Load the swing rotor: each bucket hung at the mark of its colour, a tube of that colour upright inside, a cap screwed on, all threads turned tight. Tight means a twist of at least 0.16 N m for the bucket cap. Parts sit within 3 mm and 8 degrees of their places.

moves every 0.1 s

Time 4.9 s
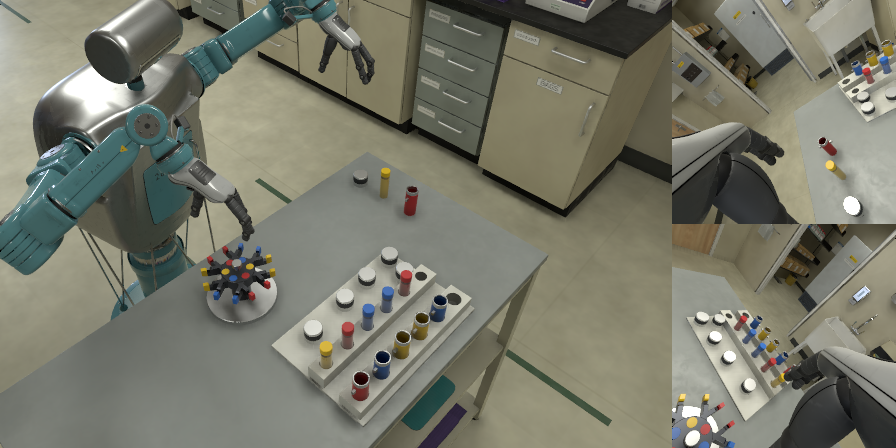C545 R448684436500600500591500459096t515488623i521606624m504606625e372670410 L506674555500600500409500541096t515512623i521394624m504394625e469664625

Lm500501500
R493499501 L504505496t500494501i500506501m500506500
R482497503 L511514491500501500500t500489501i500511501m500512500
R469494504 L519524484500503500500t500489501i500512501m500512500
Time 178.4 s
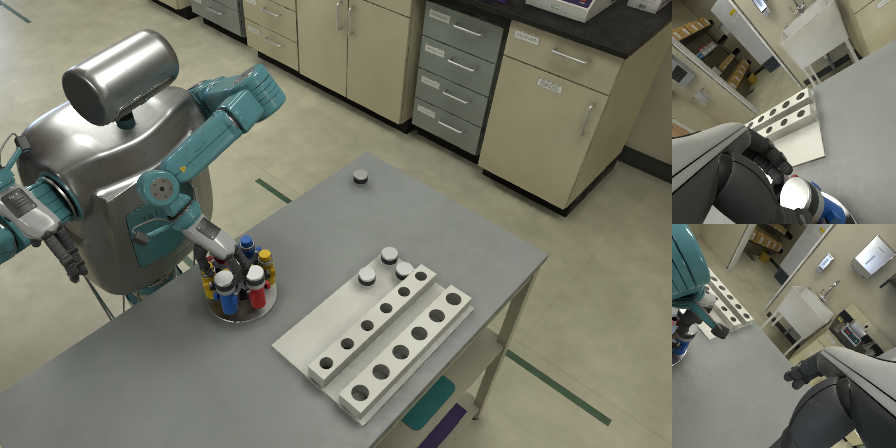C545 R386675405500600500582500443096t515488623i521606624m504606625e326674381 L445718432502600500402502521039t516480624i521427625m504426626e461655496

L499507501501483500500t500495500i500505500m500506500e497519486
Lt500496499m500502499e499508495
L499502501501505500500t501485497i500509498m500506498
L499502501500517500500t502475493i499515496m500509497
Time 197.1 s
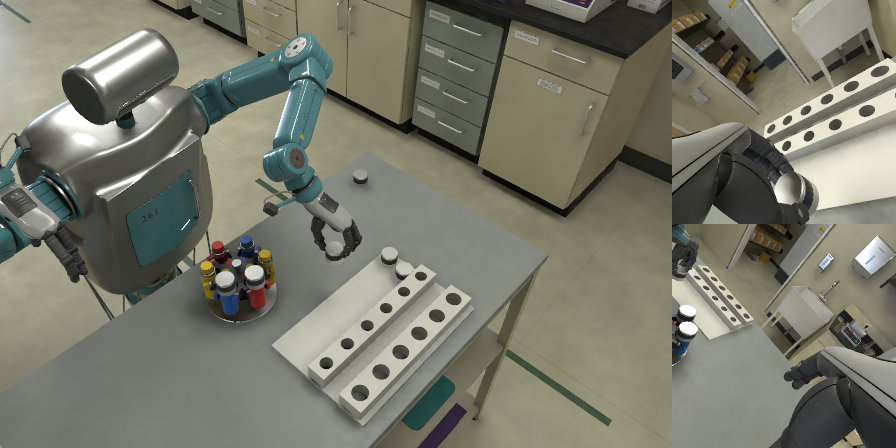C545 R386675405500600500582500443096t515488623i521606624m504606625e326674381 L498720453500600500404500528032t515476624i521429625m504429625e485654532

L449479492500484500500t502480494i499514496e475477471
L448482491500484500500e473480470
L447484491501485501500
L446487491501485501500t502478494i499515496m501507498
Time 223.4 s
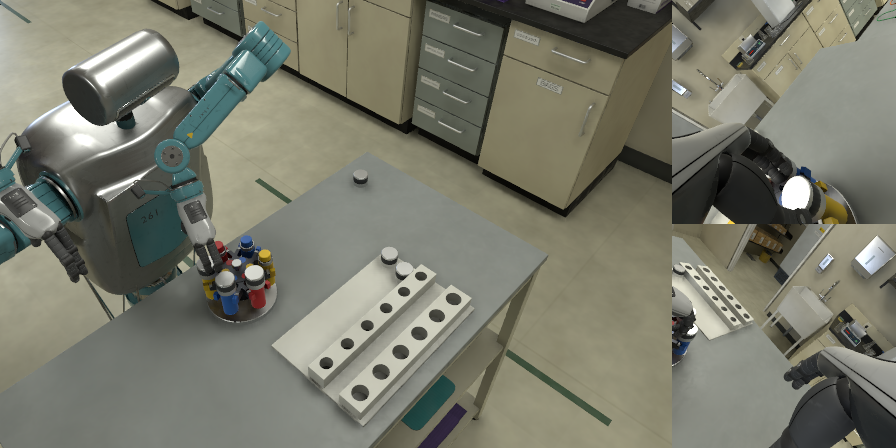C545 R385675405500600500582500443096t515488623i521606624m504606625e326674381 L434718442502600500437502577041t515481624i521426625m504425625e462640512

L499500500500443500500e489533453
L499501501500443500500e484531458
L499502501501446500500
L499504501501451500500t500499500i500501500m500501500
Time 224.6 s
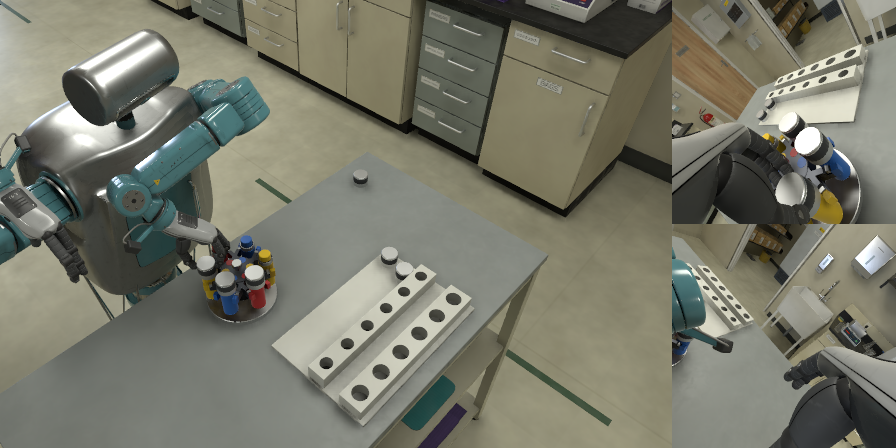C545 R385675405500600500583500443096t515488623i521606624m504606625e326674381 L434721442502600502401502488032t515477624i521429625m504431625e455656491

L500501500500550500500t503472491i500520494m501510497
L500501500500552500500
L500501500500553500500t502472491e541512528
L501501500500554500500
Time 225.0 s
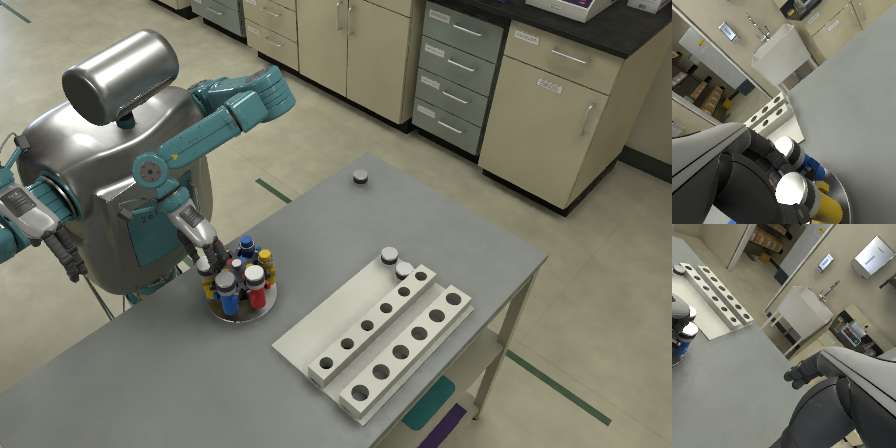C545 R385675406500600500583500444096t515488623i521606624m504606625e326674381 L434721443502600500419502559031t515477624i522430625m504431625e469657501

L501501499500554500500
L501501499500553500500
L501501499500553500500
L501501499500552500500
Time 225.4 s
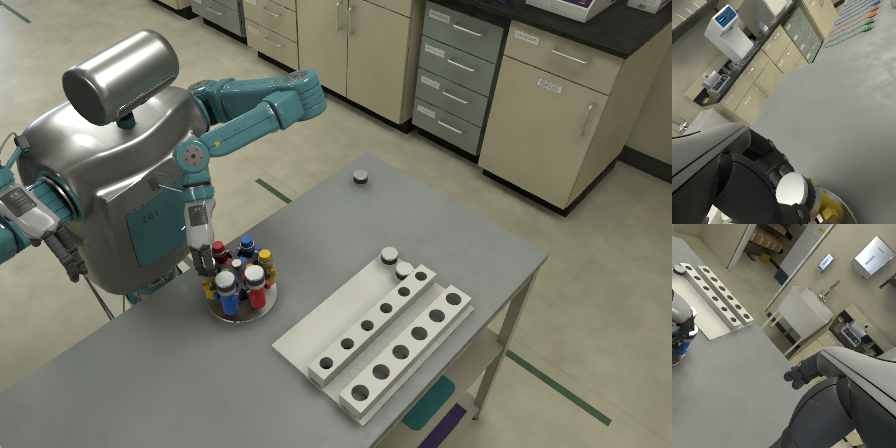C545 R385675406500600500583500443096t515488623i521606624m504606625e326674381 L434721443502600499485501599031t515477624i522430625m504431625e484666516

L501501499500550500500
L501501499500548501500
L501501499500542501500
L500501499499534501500e503520497
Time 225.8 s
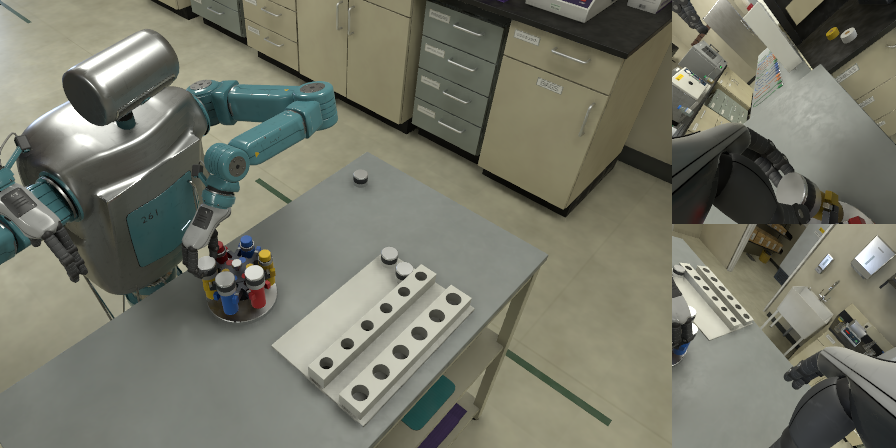C545 R386675406500600500582500443096t515488623i521606624m504606625e326674381 L434721443502600498551501586031t515477624i522430625m504431625e490677521

L500501499499522501500
L500501499500510501500
hold
hold
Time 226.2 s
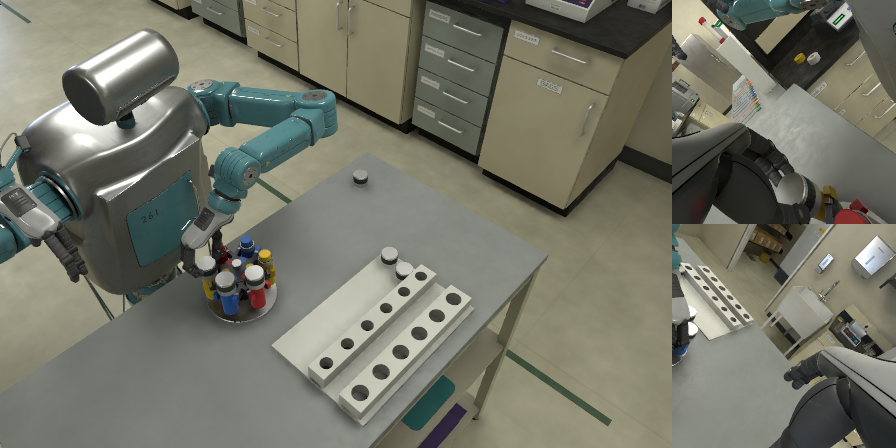C545 R386675406500600500582500443096t515488623i521606624m504606625e326674381 L434721443500600498567502574031t515477624i522430625m504431625e490680520

L500501499500511500500
L500501499500524500500
L500501498501534500500
L500501498501538500500
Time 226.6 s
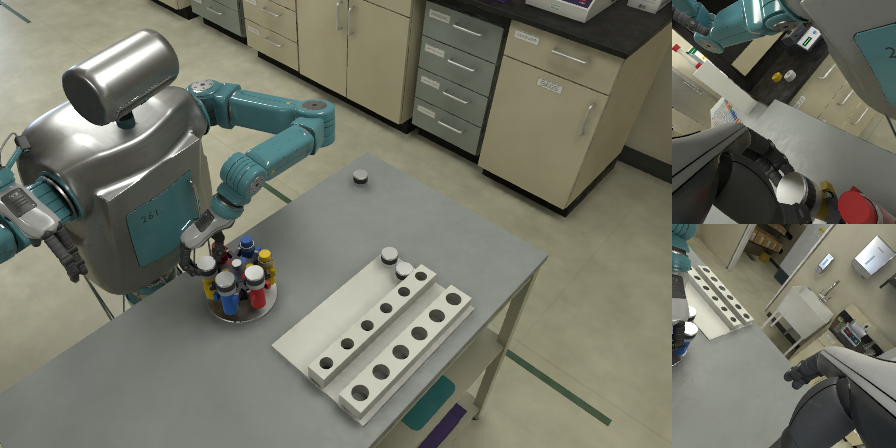C545 R386675406500600500582500443096t515488623i521606624m504606625e326674381 L434721443500600498586501552031t517477624i522430625m504432625e489685515

L499501499500538500500e486511474
L499501500500536501500
L499501500500531501500
L499501500501527500500
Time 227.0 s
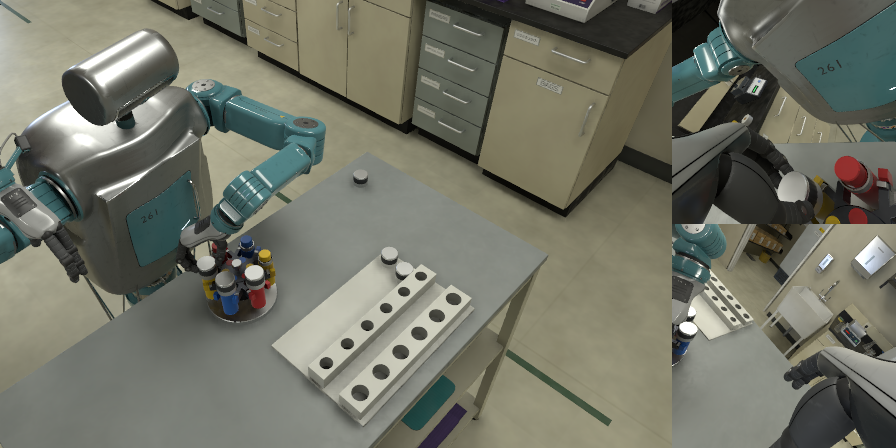C545 R385675405500600500582500443096t515488623i521606624m504606625e326674381 L434721442499600498600502504030t521477624i521430625m504433625e483689505

L499501500501522500500t495471491m501506498
L499501501500517500500t493471491
L500501501500510500500t490472491
hold
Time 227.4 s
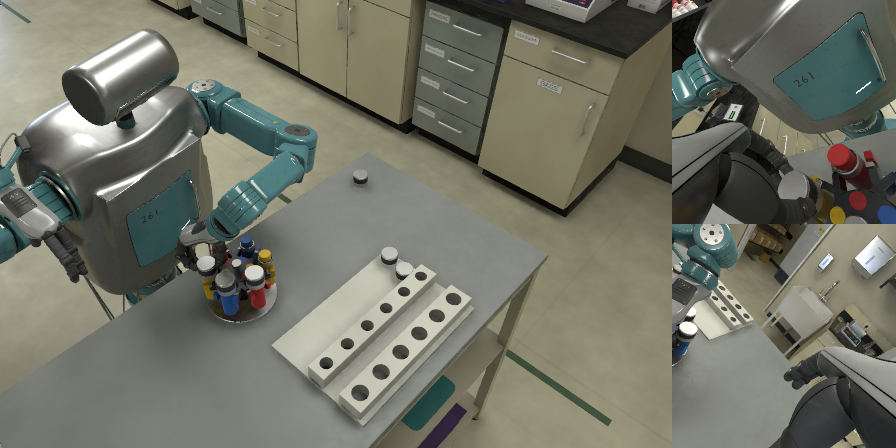C545 R386675405500600500582500443096t515488623i521606624m504606625e326674381 L434721442498600498598501481029t524476624i521430625m504434625e479690499

Lt488473491
hold
Lt496481494i499515496m501504498
Lt496493499i500505499m500501500
Lt500501500i500499500m500499500
L500500501t499501500m500499500
Lt499501500i500498500m500498500
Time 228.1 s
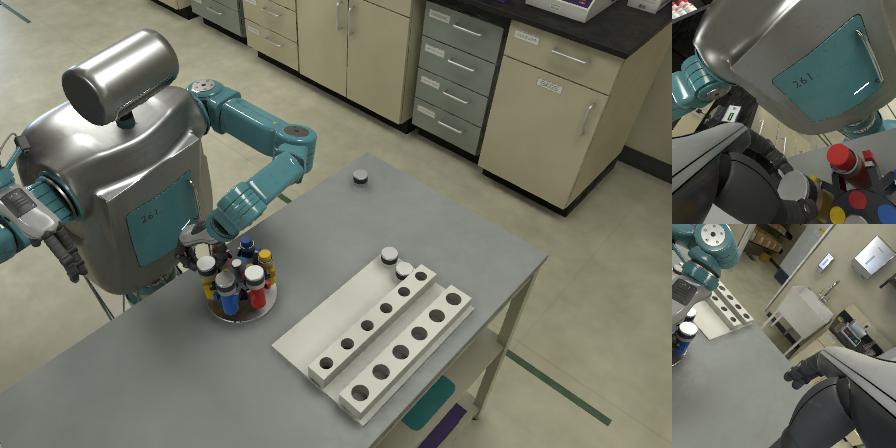C545 R385675405500600500582500443096t515488623i521606624m504606625e326674381 L434721442498600499598501480033t525478624i521428625m503432625e478690499

Lt499502500i500498500m500498500
Lt498504500i500495500m500493500
Lt494504500i500497500m501493500
Lt493502500i500499500m501495500
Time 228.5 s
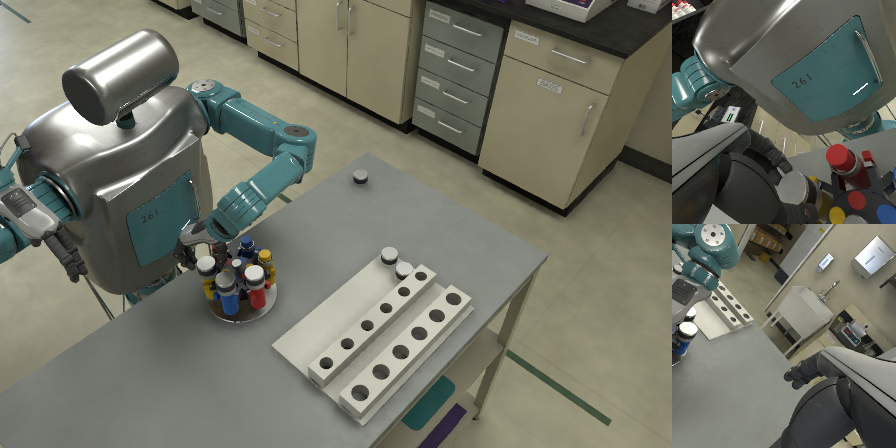C545 R385675405500600500582500443096t515488623i521606624m504606625e326674381 L434721442498600499598501480042t522482624i521424626m503426625e478690499

Li500501500m501499500
L500498500500499500500t497500500
L502489501500495500500t498500500e504490505
L507479502500488500500t498503500i500497500m500497500
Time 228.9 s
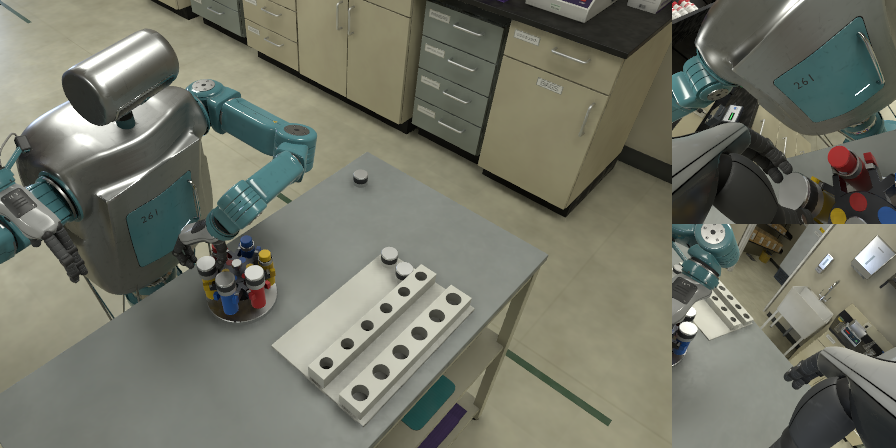C545 R385675405500600500582500443096t515488623i521606624m504606625e326674381 L434719442498600499598501482043t516482624i521424626m504425625e479688500

L524481507500477500500
L540489512500467500500i500498500
L550496515500460500500e531497555
L552501515500457500500e527498560
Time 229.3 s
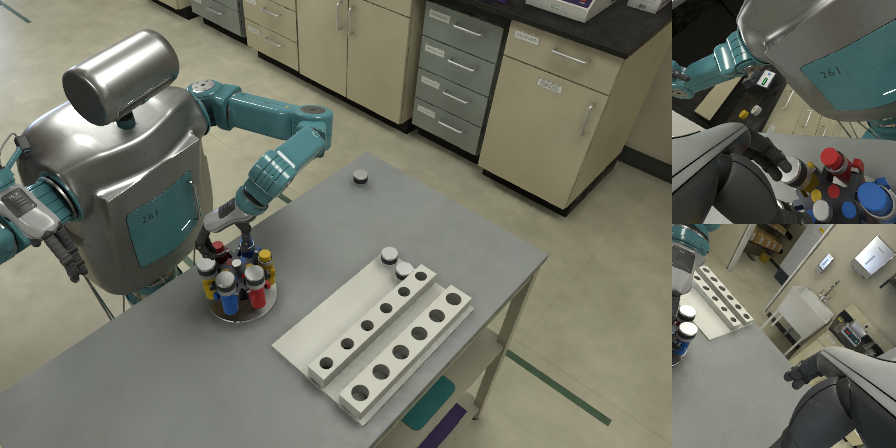C545 R386675405500600500583500444096t515488623i521606624m504606625e326674381 L449714447500600498596501527048t515485624i521422626m504422625e489685516

L552505515500456500500e521499560
L552507516500456500500e515499557
L552508516501456500500e509497552
L552509515501456500500e504495547
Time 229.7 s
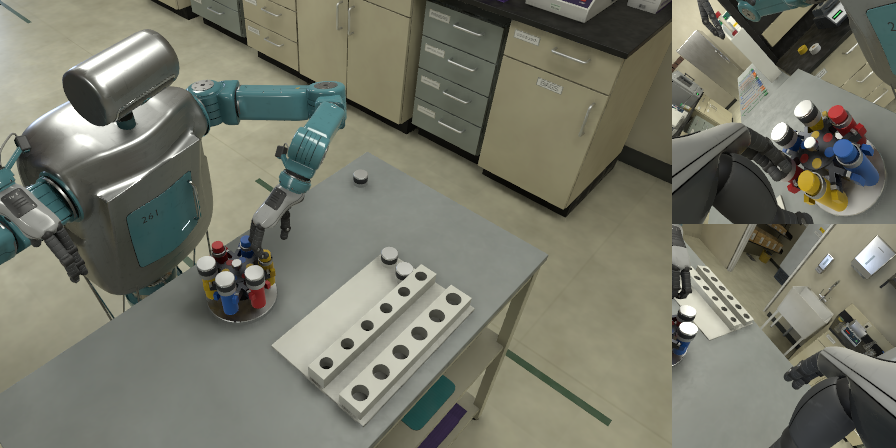C545 R386675405500600500583500444096t515488623i521606624m504606625e326674381 L471716453501600499560501580048t515485624i521422626m504421625e496684540

L552510515500456500500
L551512515500456500500
L551513515500456500500
L551513514500456500500
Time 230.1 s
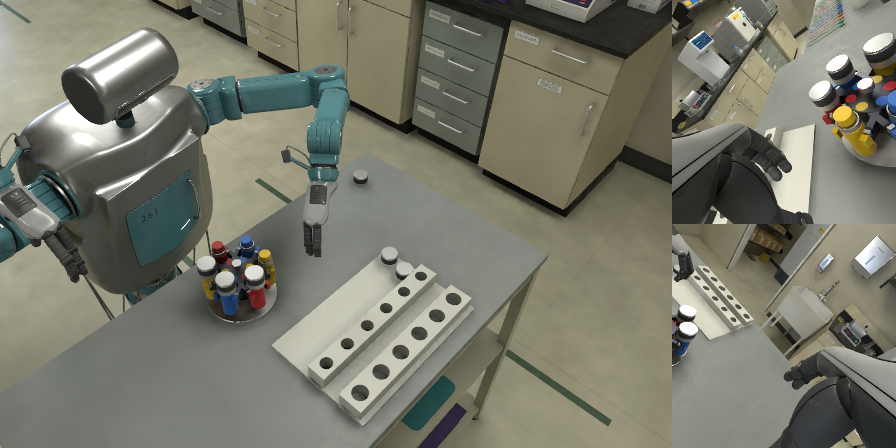C545 R386675405500600500582500443096t515488623i521606624m504606625e326674381 L493721460501600500499500600048t515485624i521422626m504421625e496683556

L550514514500456500500e498496515
L551515515500456500500
L551517514500456500500
L549519514500456500500
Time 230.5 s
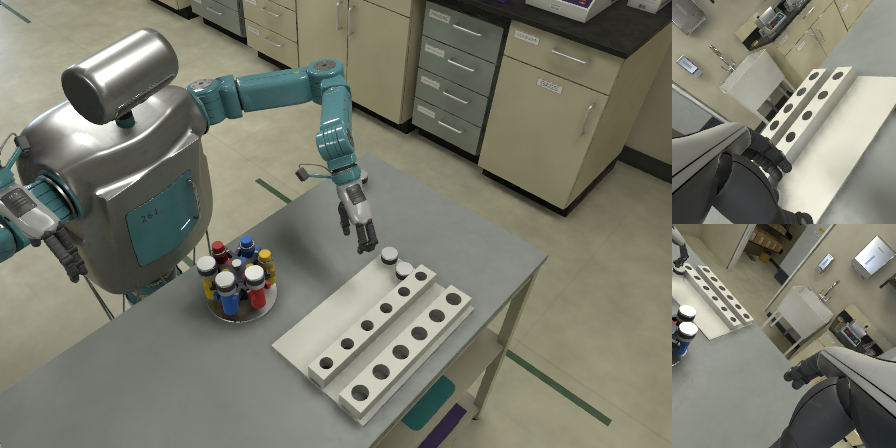C545 R385675405500600500582500443096t515488623i521606624m504606625e326674381 L515728466500600500439500579048t515485624i521422626m504421625e496683559

L545521513500458500500
L540521511501461500500
L529522508501468499500e502504481
L518519505501477499500
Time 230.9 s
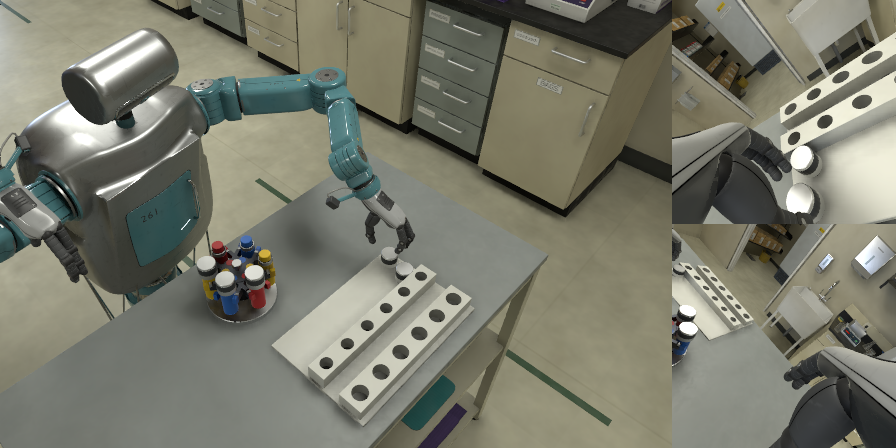C545 R386675405500600500582500443096t515488623i521606624m504606625e326674381 L532736471500600500406500534048t515485624i521422626m504421625e496686553

L508511502500488499500
L502504500500496500500
L500501500
hold
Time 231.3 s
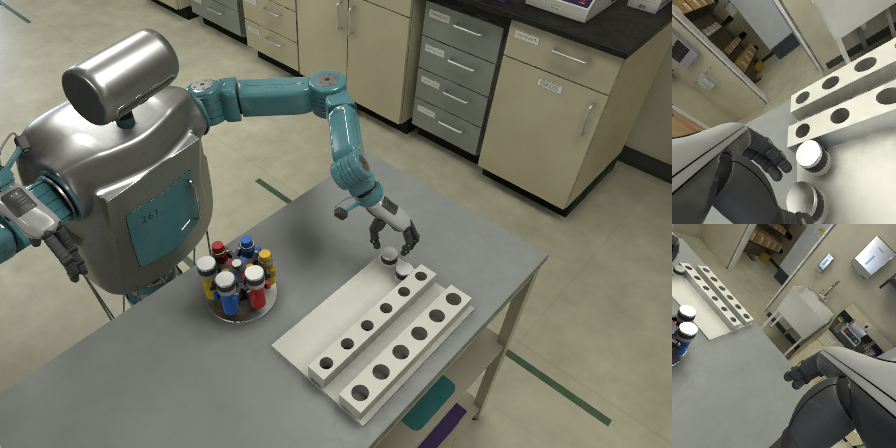C545 R385675405500600500583500443096t515488623i521606624m504606625e326674381 L534739472500600500403500524048t515485624i521422626m504421625e497686551

L500501500
L499502502
L499505503501500500500
L499509502
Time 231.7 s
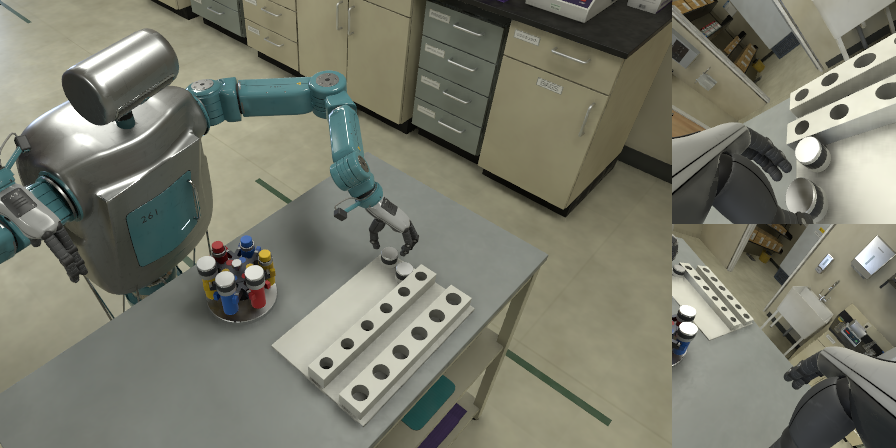C545 R385675405500600500582500443096t515488623i521606624m504606625e326674381 L534741473500600500403500524048t515485624i521422626m504421625e497687551

L500512500t500496500i500503500m500503500
L500512500t500491500i500509500m500508500
L500510500t500495500i500505500m500510500
Lt500496500i500506500m500505500
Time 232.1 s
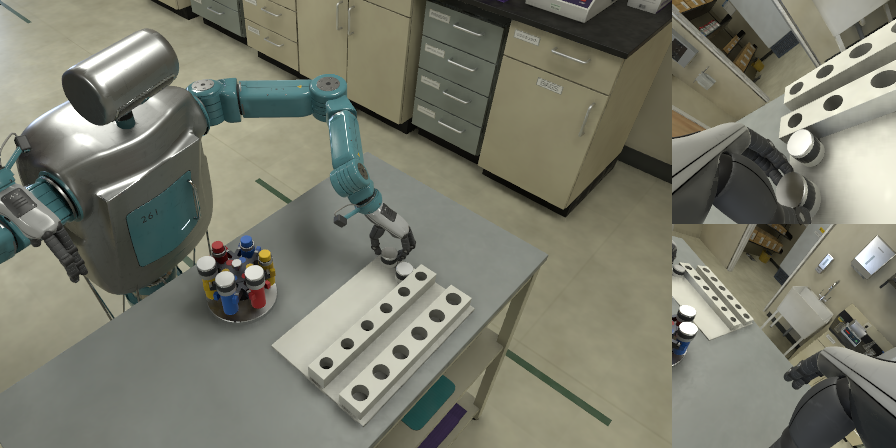C545 R385675405500600500582500443096t515488623i521606624m504606625e326674381 L534745473500600501403500524036t515479624i521428626m504430625e497689551

L500502500t500500499i500502500m500499500
Lt501489498i500508498m500501499
Lt502478495i499514496m500506498
Lt502476494i499516496m500507498
Lt502482496i499513497m500504499
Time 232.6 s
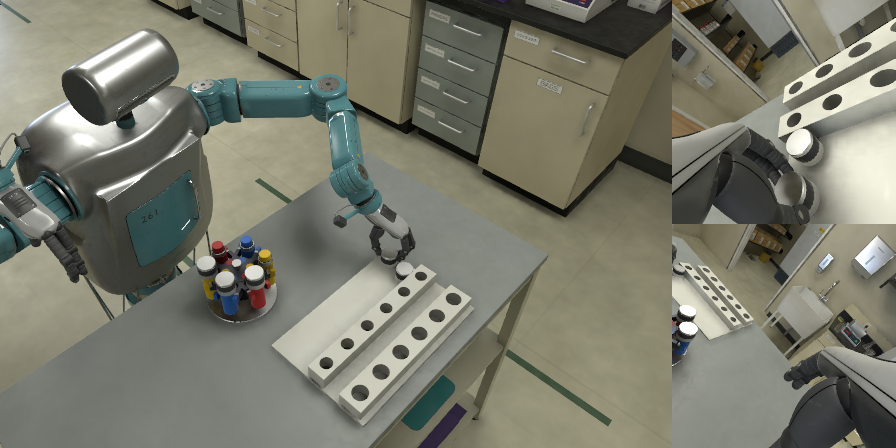C545 R385675405500600500582500443096t515488623i521606624m504606625e326674381 L534745473500600501403500524032t515477624i521429625m504430625e497689551

L501499500
L500496500
L497487500500498500500t502483496
L491478499500495500500
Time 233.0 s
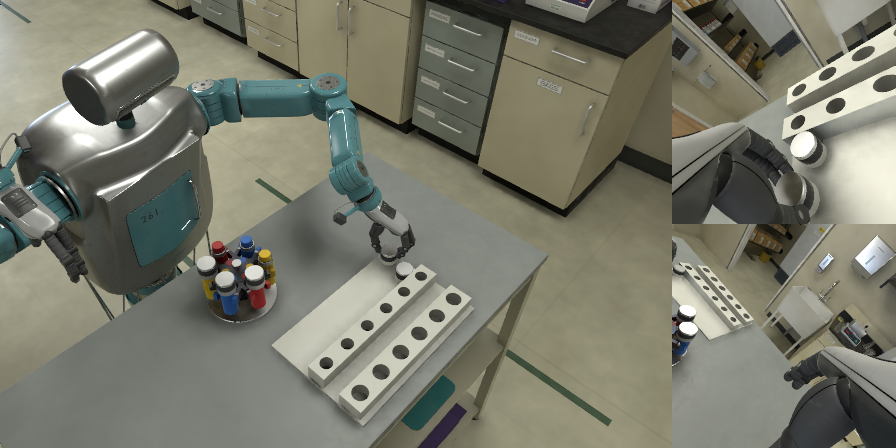C545 R386675405500600500582500443096t515488623i521606624m504606625e326674381 L533742473500600500402500522032t515477624i521429625m504430625e497689551

L479473496500491500500
L467473494500488500500t501484496i500512497e499484487
L458474493500485500500t501483496e498483482
L454477493501484500500t502481495i499514496m500505498e497484477
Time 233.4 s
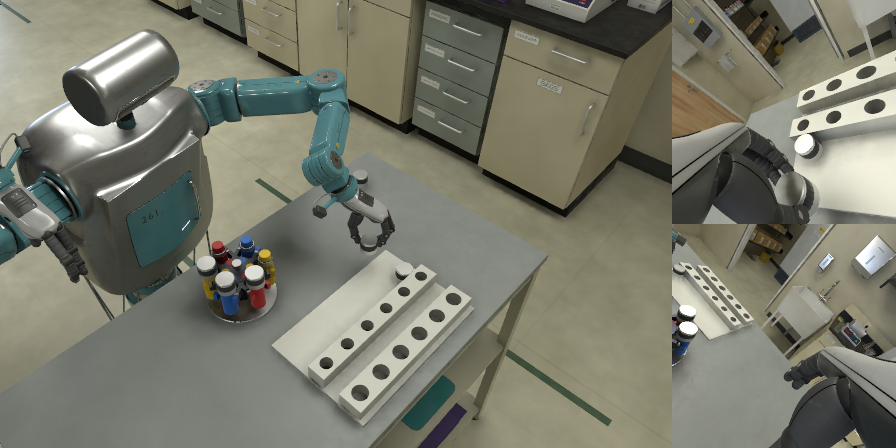C545 R386675405500600500582500443096t515488623i521606624m504606625e326674381 L518731470500600500400500503032t515477624i522429625m504430625e496683546

L452479492501484500500t502479494i499515496e495483472
L451481492501483500500t502478494i499516496m500506498e491475468
L451481492500483500500t503477494e486464468
Re501500500 L451482493500484500500e481459468
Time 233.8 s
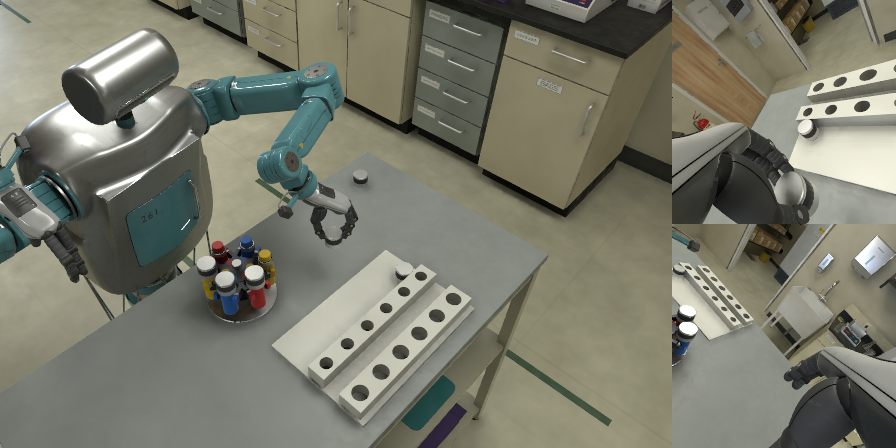C545 R385675405500600500582500443096t515488623i521606624m504606625e326674381 L498722467501600500402501480032t515477624i522429625m504431624e493672534

L451484493501484501500t502478494e476460466
L450485492501483501500e470459466
L449485492500483501500t502480494i499515496m501505498e464458468
L450486492500483501500e459460470
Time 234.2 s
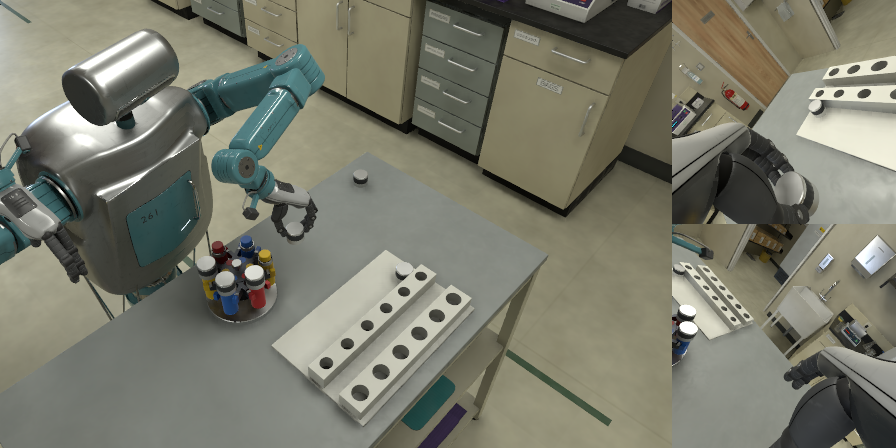C545 R386675405500600500582500443096t515488623i521606624m504606625e326674381 L477716464500600500410500457032t515477624i522429625m504430624e481655520

L450487492500483500500t502481495e454463471
L449488492500483500500m500505499e457474472
L449490492500484501500t502480495e472495472
L450492492500484501500e485512471
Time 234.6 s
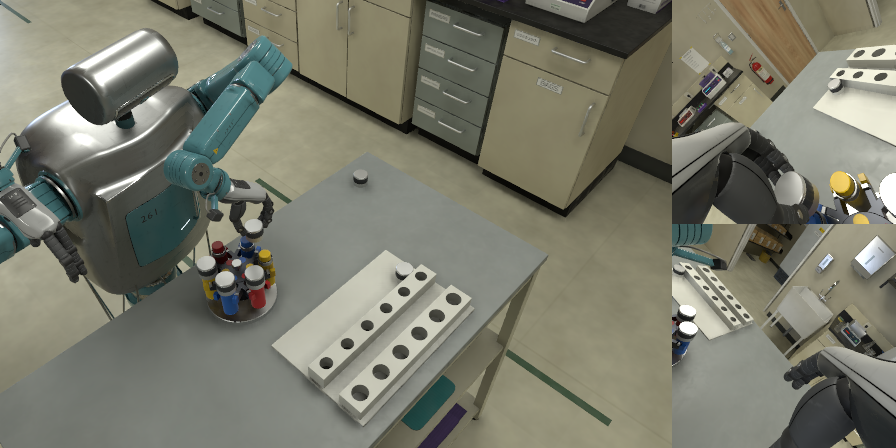C545 R385675405500600500582500443096t515488623i521606624m504606625e326674381 L455711460501600500423500436032t515477624i522429625m504430625e464644508

L453496493501485501500e482510473
L456499493501486501500e465492480
L466505495500489500500e458482488
L478509497500492500500e466486493
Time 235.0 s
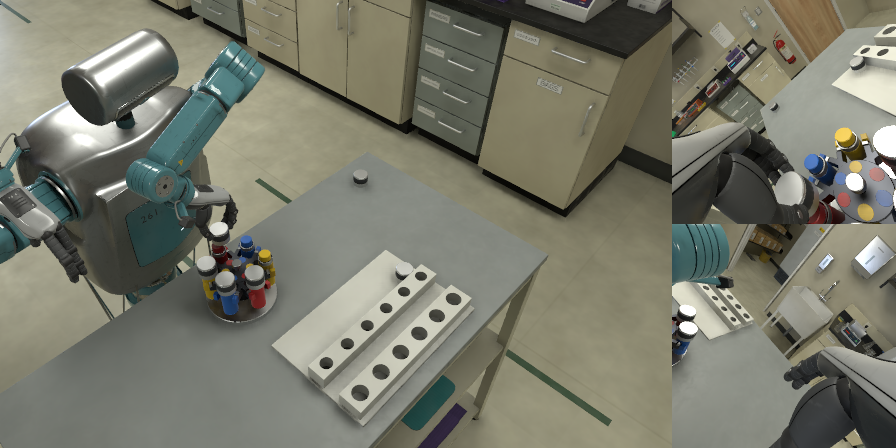C545 R385675405500600500582500443096t515488623i521606624m504606625e326674381 L439712458501600501436501423032t515477624i522429625m504430625e451643499

L490507498500495501500t502481495i498514496e482493497
Lt502484496i499512497m501504499
L500500500t502487497i499511497m501503499
Lt502488497i499510498
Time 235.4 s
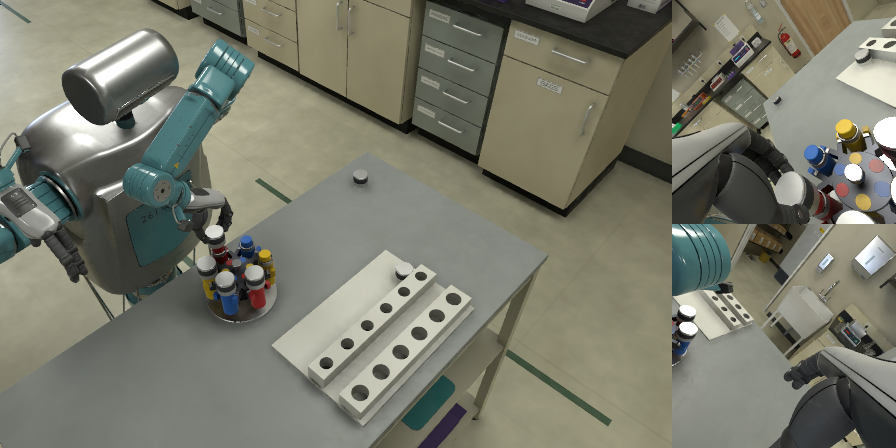C545 R385675405500600500582500443096t515488623i521606624m504606625e326674381 L437713458500600501439501421032t515477624i521429625m504430625e447641498

Lt502487497
L501502500t501486497i499511498
L501505499501500501500t501484497i499512497m500504499
L501509499t501483496i500513497
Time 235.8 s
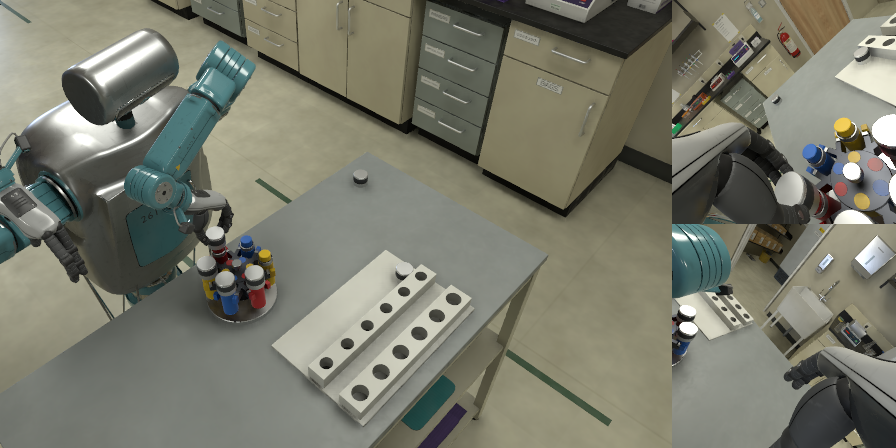C545 R385675405500600500582500443096t515488623i521606624m504606625e326674381 L437715458499600502439501421032t515477624i521429625m504430625e447642498

L500511500
L500511500
L500510500
L500509500t502486497i499511497e497501498
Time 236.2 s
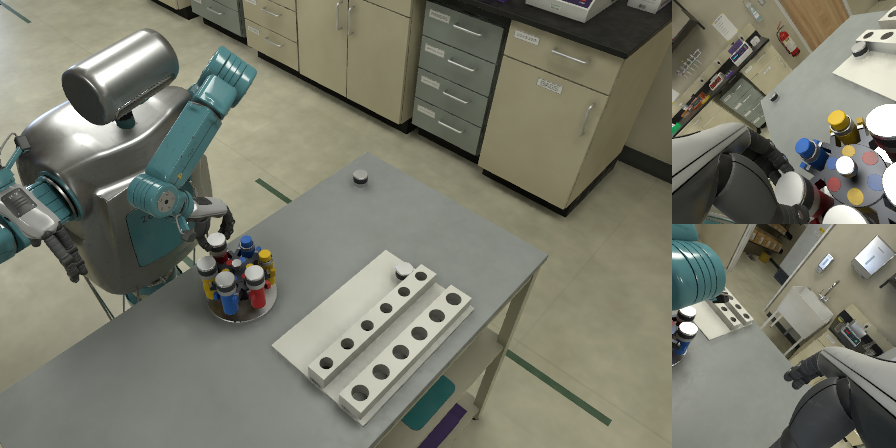C545 R385675405500600500582500443096t515488623i521606624m504606625e326674381 L437720458499600502439501421032t515477624i522429625m504430625e448644496

L500506500e496500498
hold
L500501500
hold
Lt502484496i499512497
L500501500500502500500t502480495i499515496m500505498
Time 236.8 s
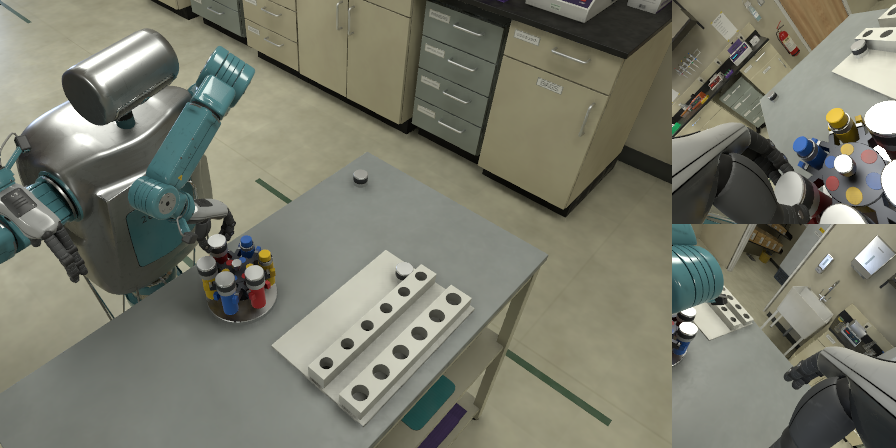C545 R385675405500600500582500443096t515488623i521606624m504606625e326674381 L438720458499600502439501421032t515477624i522429625m504430625e447644496

L499501500500511500500t502477494i499517496m500506498e506503500
L499501500501523500500e517509501
L499501500501536500500e530519501
L500501500500545500500t502479494e534521504
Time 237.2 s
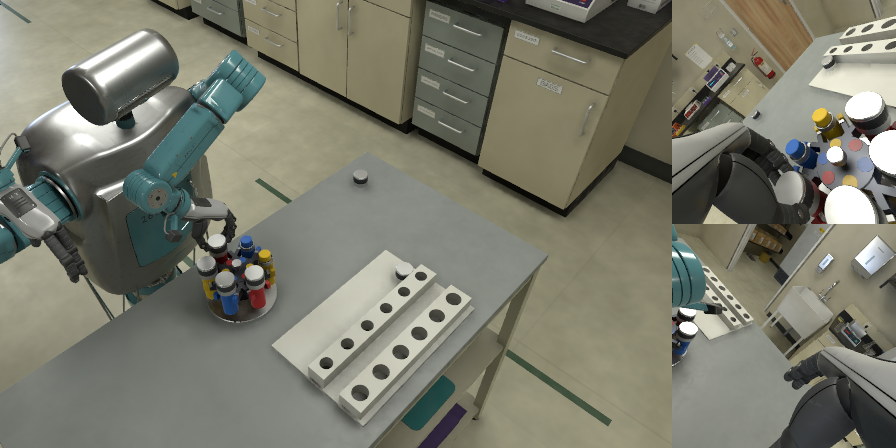C545 R385675405500600500582500443096t515488623i521606624m504606625e326674381 L437720458500600503417501444031t516476624i522429626m504430625e454647497

L500501500499551500500
L499501500500554500500t501481495i499516496
L499501500500555500500i499515496
L500501500500554500500t501482495m501505498
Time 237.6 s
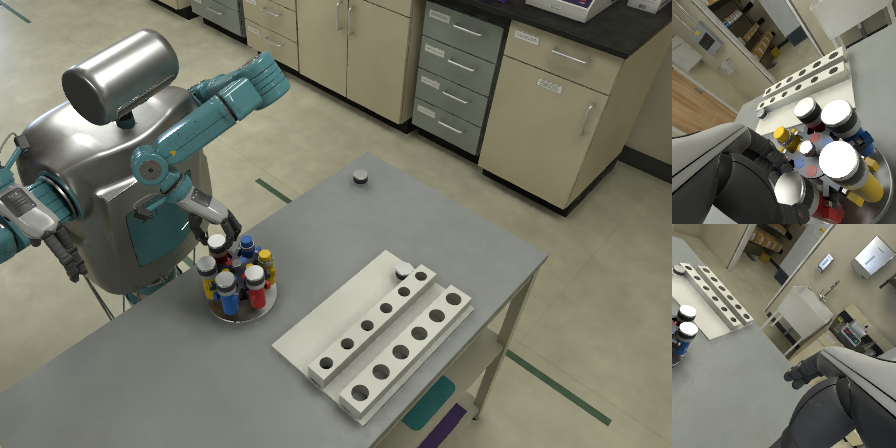C545 R385675406500600500583500443096t515488623i521606624m504606625e326674381 L437720458501600502401501517032t515476624i522429626m504430625e465649504

L500501501500554500500
L499501501500555500500i499514496
L499501501500555500500e538518543
L500501501500554500500t502480495i499515496
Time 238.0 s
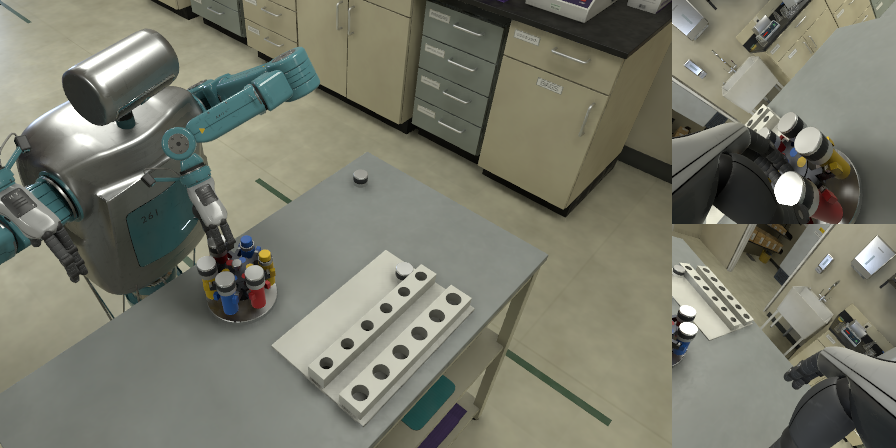C545 R386675405500600500583500444096t515488623i521606624m504606625e326674381 L437721458502600500443501582032t515477624i522429625m504430624e480655519

L500501501500553500500t502479494i499516496m500506498
L500501501500552500500e525529538
L501501500501550501500
L501501500501547501500
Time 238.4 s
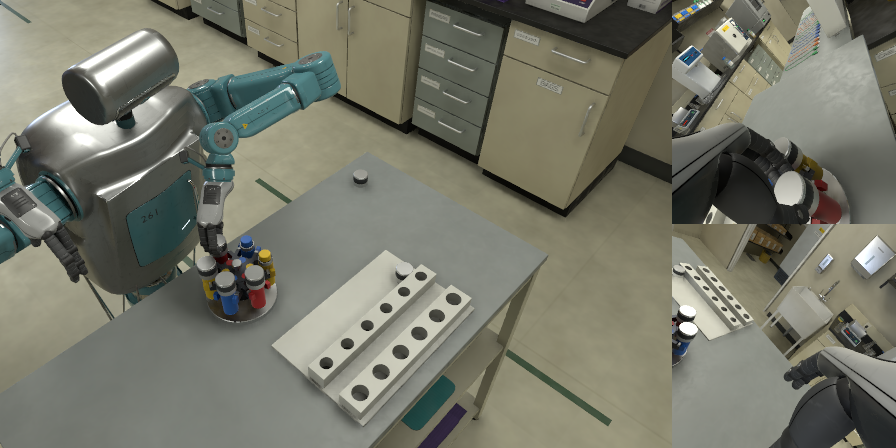C545 R385675406500600500582500443096t515488623i521606624m504606625e326674381 L437721458502600499516500599032t515477624i522429625m504430624e491666535

L501501500500545501500
L501501500500545500500
L501501500500546500500
L501501500500550500500
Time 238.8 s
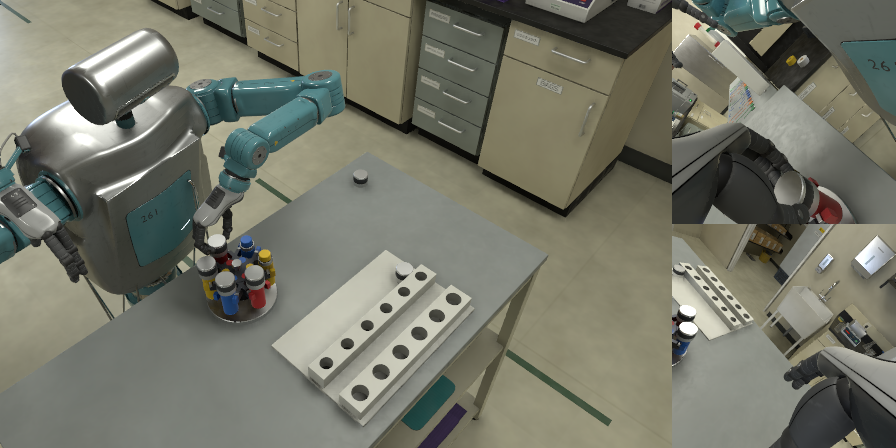C545 R385675405500600500582500443096t515488623i521606624m504606625e326674381 L437721458501600498573501568031t515476624i522429625m504430624e494678534

L501501500501552500500
L500501500501552500500
L500501500501548500500
L500501500501539500500
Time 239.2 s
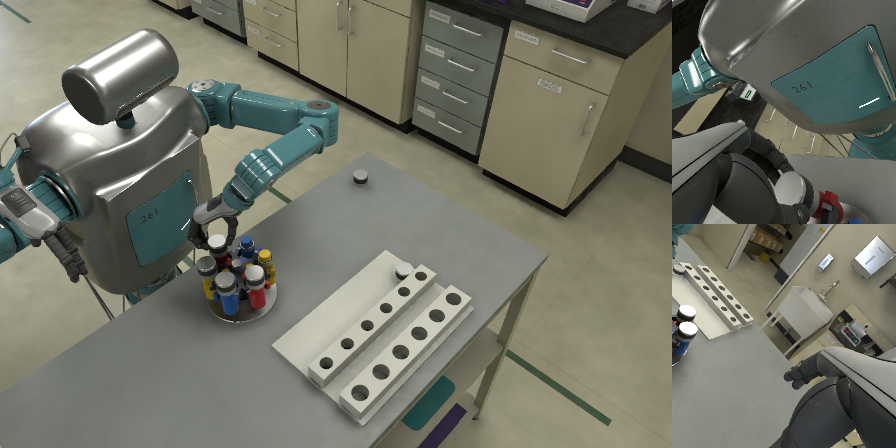C545 R386675405500600500582500443096t515488623i521606624m504606625e326674381 L438721458499600498600501501032t515476624i522429625m504430624e491688519

L500501500501529500500t501486497i499511497m501504499e488501475
L500501500500516500500t500496499i500503499m500501499
Lt500501500i500499500m500499500
Lt500501500i500499500m500498500
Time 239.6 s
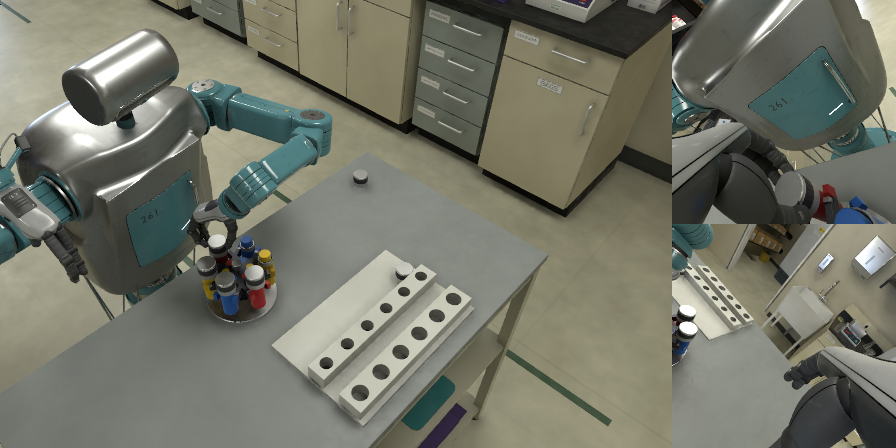C545 R386675405500600500582500443096t515488623i521606624m504606625e326674381 L438721458498600498597502475034t516478624i522428625m504430624e488688512

L500501500501500499500t500501500i500498500m500498500
Lt500502500i500498500m500497500
L500500500i500498500m500498500
Lm500499500
